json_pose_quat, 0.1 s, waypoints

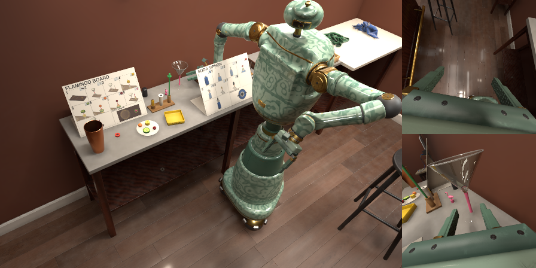R 256 -626 80, 90 -33 -28, -34 -94 0, 50. L 404 389 327, 55 -5 -83, -8 -100 0, 110. Base. Camera 1145 955 1289, -39 -60 -69, -87 49 6
{"right": {"position": [0.256, -0.626, 0.080], "rotation": [0.104, 0.789, -0.138, 0.590], "gripper": 0.050}, "left": {"position": [0.404, 0.389, 0.327], "rotation": [0.013, 0.956, -0.039, 0.290], "gripper": 0.110}, "base": [0.000, 0.000, 0.000]}

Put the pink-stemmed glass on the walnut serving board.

{"right": {"position": [0.278, -0.632, 0.073], "rotation": [0.102, 0.794, -0.136, 0.584]}, "left": {"position": [0.405, 0.390, 0.326], "rotation": [0.017, 0.955, -0.039, 0.292]}, "base": [0.000, 0.000, 0.001]}
